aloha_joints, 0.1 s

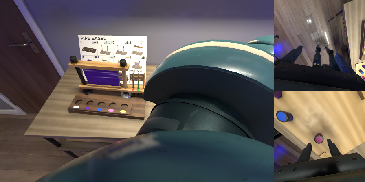R joints 49 136 -124 114 -73 23 134, -41 -553 89, 0 0 -100, 5 -100 0, 52. L joints 105 50 -86 119 -74 98 -110, 376 180 337, 0 0 -100, 0 -100 0, 110. Torso joints 506. Base. Head -56 48. Camera 73 -65 592, 37 -55 -74, -83 -56 0
[1.827, 0.867, -1.509, 2.071, -1.300, 1.714, -1.911, 1.00, 0.850, 2.369, -2.160, 1.985, -1.271, 0.398, 2.331, 0.47, 0.506, 0.000, 0.000, 0.000, -0.976, 0.840]

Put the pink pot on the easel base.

[1.827, 0.865, -1.509, 2.070, -1.300, 1.714, -1.910, 1.00, 0.855, 2.320, -2.196, 1.966, -1.286, 0.353, 2.357, 0.47, 0.506, 0.000, 0.000, 0.000, -0.975, 0.840]
